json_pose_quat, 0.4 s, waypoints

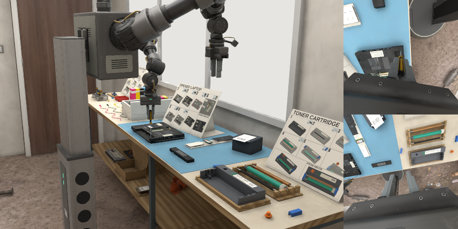R 449 -291 1242, 0 0 -100, -1 -100 0, 30. L 353 179 955, 0 0 -100, -92 38 0, 14. Base. Camera -498 -1609 1457, 47 85 -24, 88 -48 0
{"right": {"position": [0.449, -0.291, 1.242], "rotation": [0.001, 1.000, -0.003, 0.001], "gripper": 0.030}, "left": {"position": [0.353, 0.179, 0.955], "rotation": [0.000, 0.556, -0.832, 0.001], "gripper": 0.014}, "base": [0.000, 0.000, 0.000]}

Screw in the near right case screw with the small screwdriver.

{"left": {"position": [0.354, 0.178, 0.953], "rotation": [0.000, 0.303, -0.953, 0.001], "gripper": 0.000}}
